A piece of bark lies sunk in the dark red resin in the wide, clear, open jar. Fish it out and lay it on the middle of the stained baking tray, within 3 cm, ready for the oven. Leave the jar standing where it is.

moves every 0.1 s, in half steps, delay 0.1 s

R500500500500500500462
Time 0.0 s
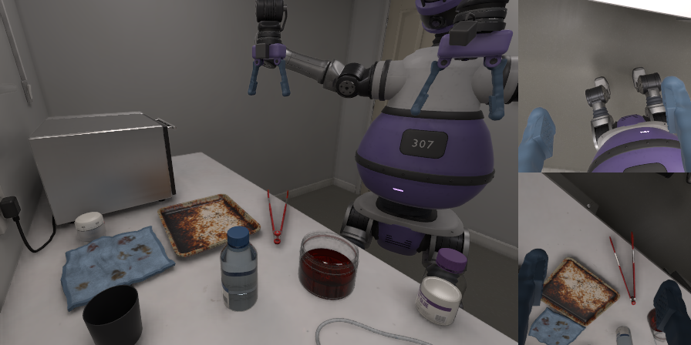C520 R506511441500600500584500446100e510475519 L586516364500600500416500554100e664474351

R499502494500506500500
R501506486500512500500e495500486
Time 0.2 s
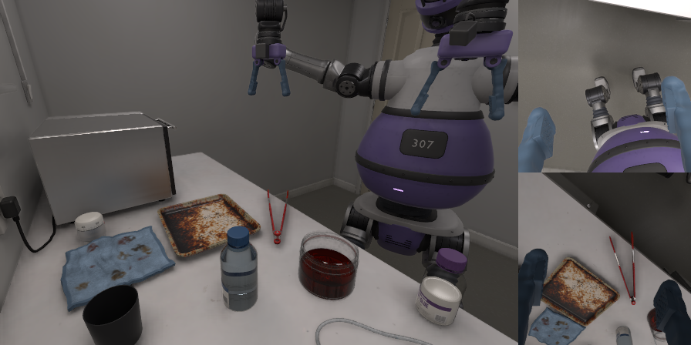C520 R506511441500600500584500446100e509475519 L586516364500600500416500554100e664474351

R502508474499520502500e493500479
R501512466499530502500e495490474
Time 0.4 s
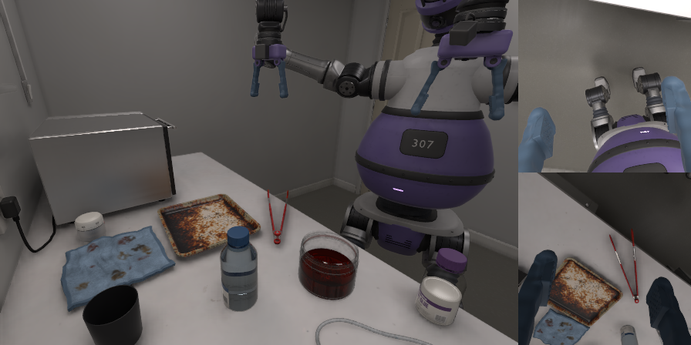C520 R506512439500600500581500441074e509475518 L586516364500600500416500554100e664474351

R501514460499534502500e498480470
R502516456498536503500e500478467
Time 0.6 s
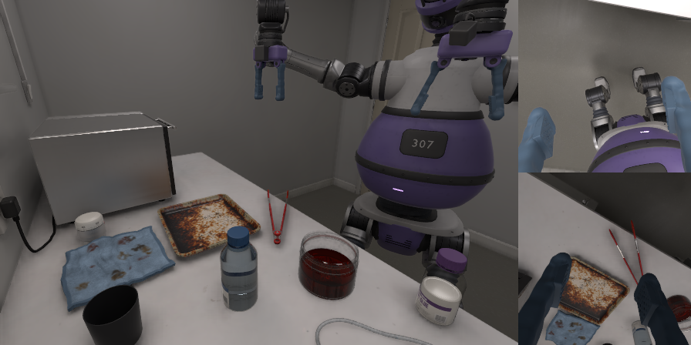C520 R506513435499600500573500431062e509474515 L586516364500600500416500554100e664474351

R502518456498538503500
R502518456499538502500e495492464
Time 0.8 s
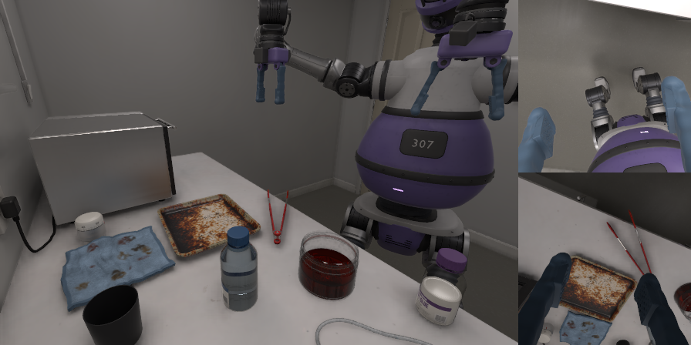C520 R506515430498600499562501422062e509471511 L586516364500600500416500554100e664474351

R502518456496536502500e494498462
R503520457496536502500
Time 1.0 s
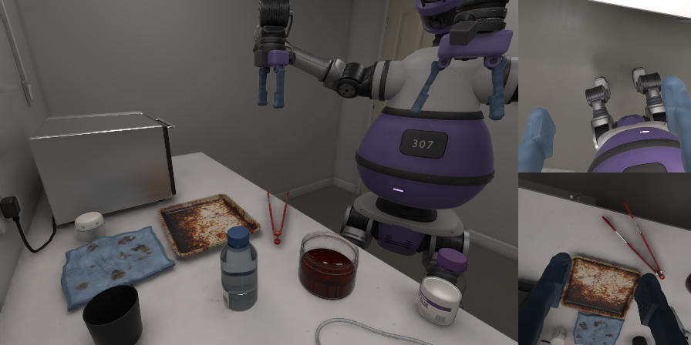C520 R507517425497600499550501413062e508470506 L586516364500600500416500554100e664474351

R503520457499536502500
R502522456499538502500
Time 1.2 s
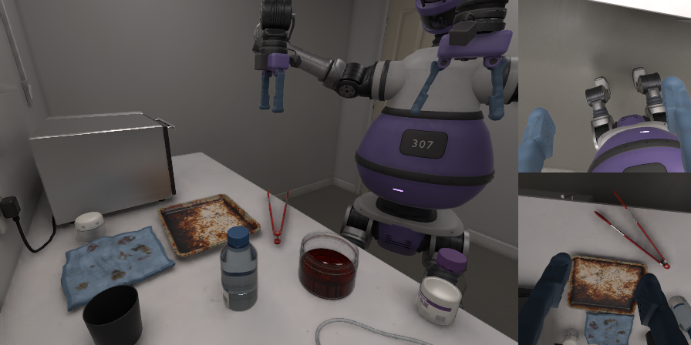C520 R507519420496600499537500407062e508469502 L586516364500600500416500554100e664474351

R500524457498538503500
R502524458499536504500e496506456
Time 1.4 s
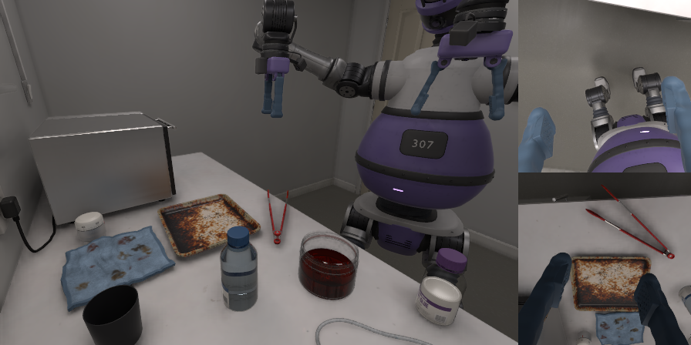C520 R507522415496600499523500403062e508468497 L586516364500600500416500554100e664474351

R502524458500536503500
R502526458499538502500
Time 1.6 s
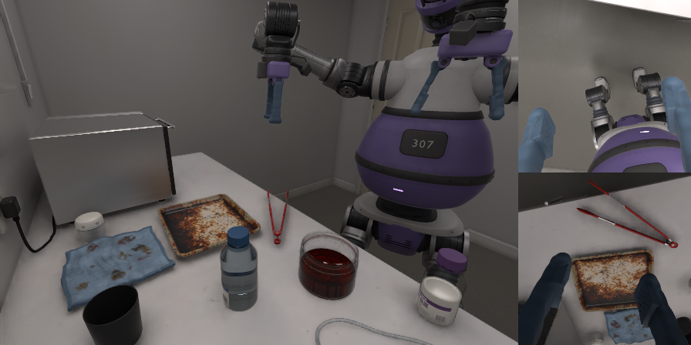C520 R507525411494600500510501400062e508468492 L586516364500600500416500554100e664474351

R502526461498538503500
R502526461498536503500
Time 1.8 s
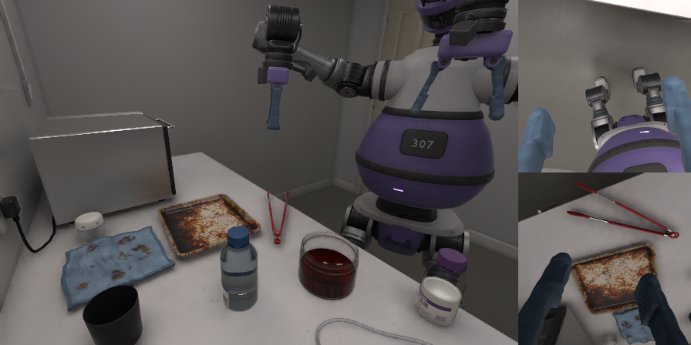C520 R507527406493600501494500400062e508468487 L586516364500600500416500554100e664474351

R501528463500536503500
R501530463500536503500
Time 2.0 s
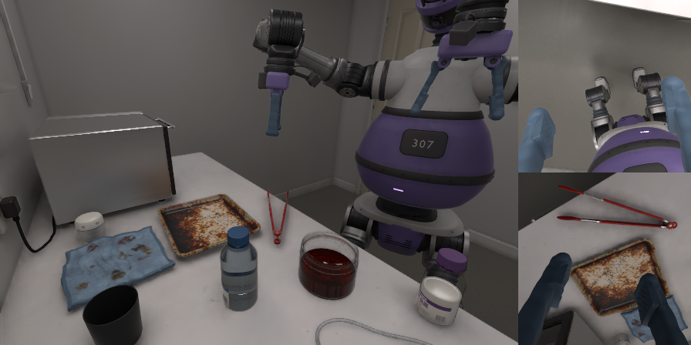C520 R508530402492600502481500402062e508468482 L586516364500600500416500554100e664474351

R503528464500536503500
R501528466500538503500e512498456
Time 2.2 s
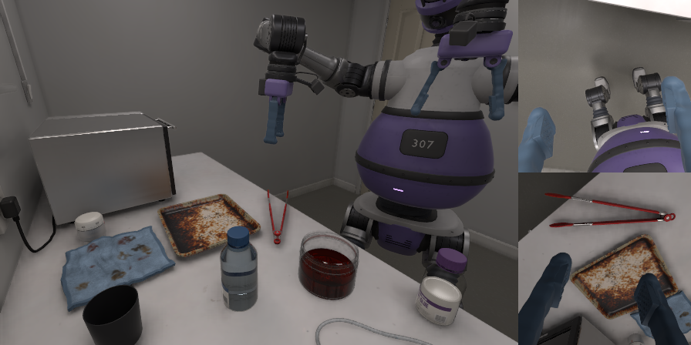C520 R508534398492600503467500406062e509468476 L586516364500600500416500554100e664474351

R501530466499538502500e513500454
R502532468500536503500
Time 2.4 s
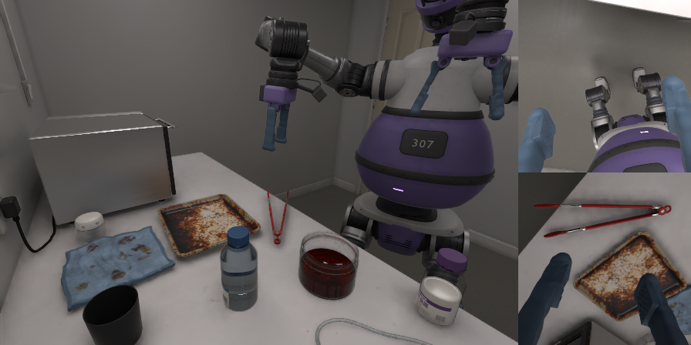C520 R508537394491599505453500412062e511468471 L586516364500600500416500554100e664474351

R501532470500536503500e506520459
R502532471502536501500e503530464
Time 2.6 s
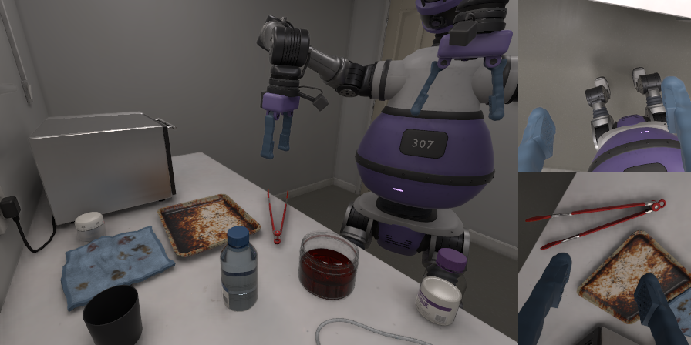C520 R508541390491599507441500419062e512469466 L586516364500600500416500554100e664474351

R502534471502536501500e505528464
R501534473500538503500
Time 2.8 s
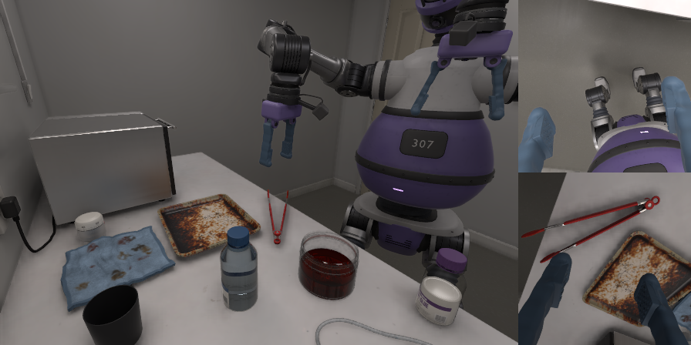C520 R508544387492599509430501428062e512472462 L586516364500600500416500554100e664474351

R503532477500538503500
R502534478502536501500
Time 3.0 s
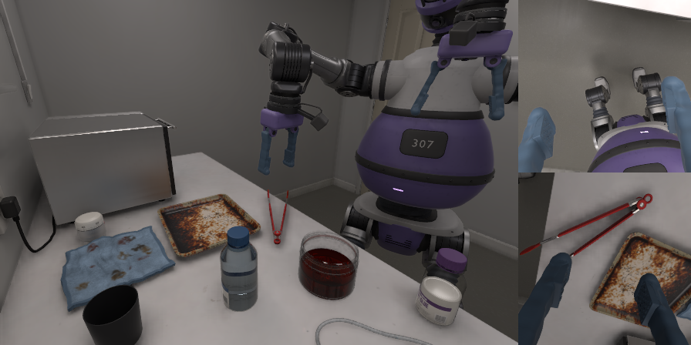C520 R508548384492599510420500439062e514475457 L586516364500600500416500554100e664474351

R500534480502536501500
R502536481502536501500
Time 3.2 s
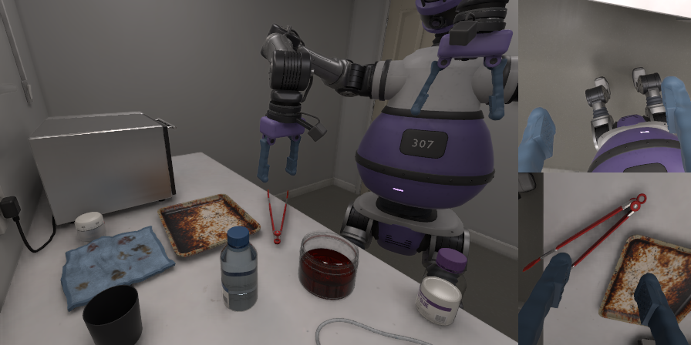C520 R509551383493599512415500448062e515477454 L586516364500600500416500554100e664474351

R502536484502536501500
R501536486502538501500
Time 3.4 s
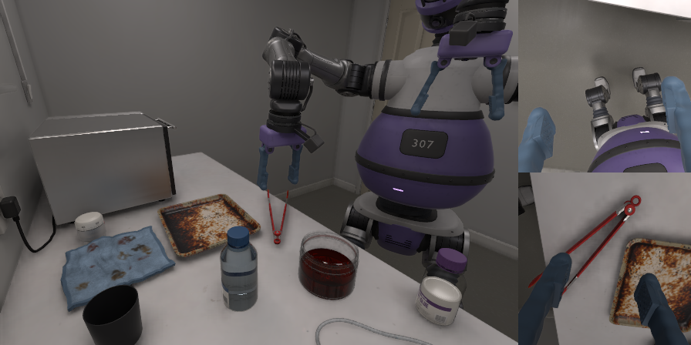C520 R509555380495599514408500461062e516479450 L586516364500600500416500554100e664474351

R501536488502538501500
R502536491502536501500
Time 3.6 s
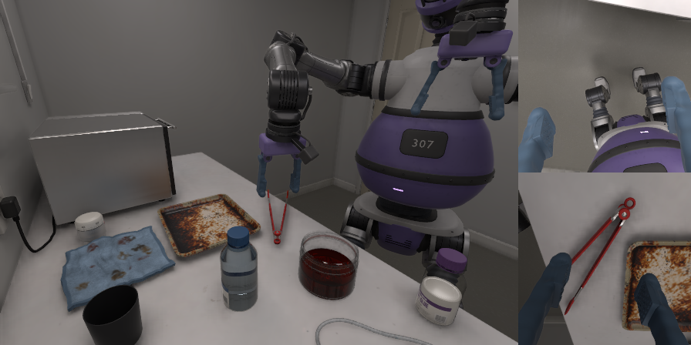C520 R509560378497599515402500478062e517482447 L586516364500600500416500554100e664474351

R499534494502534501500
R501532496502530501500e502528491
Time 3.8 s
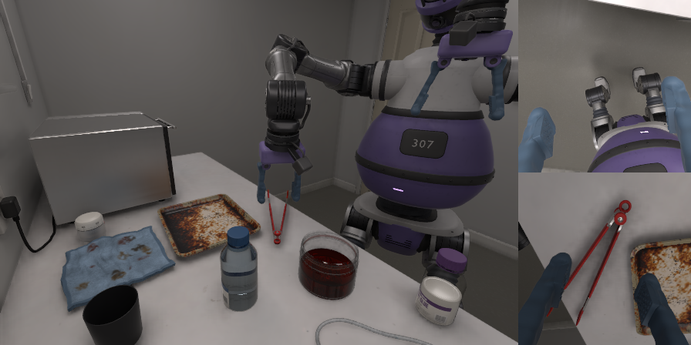C520 R509564378499599517400500492062e518485445 L586516364500600500416500554100e664474351

R502524497500522500500e498524496
R501514498500516500500e498514499
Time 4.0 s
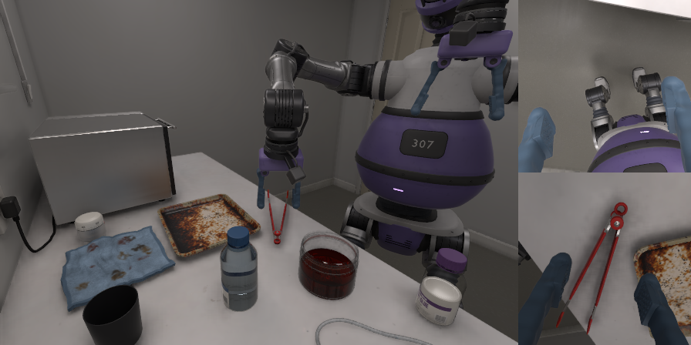C520 R509567377500599517400500503062e518488443 L586516364500600500416500554100e664474351

R500506500500508500500
R500502500500502500500
